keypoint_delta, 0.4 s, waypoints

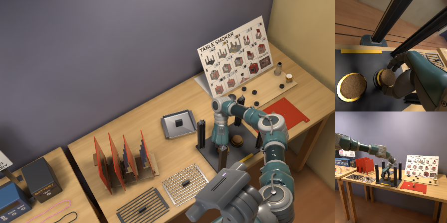R 141 1423 811, 2 100 0, -13 0 -99, 46, tips 14 15 125, 24 76 126, 6 76 126, -10 43 56, -22 42 50. Base. Camera 1477, -7 81 59, 100 9 0

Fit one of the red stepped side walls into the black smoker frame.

R500448500503500514499500485t501494500i499509500m500508500r500498507l500498506 B500500500
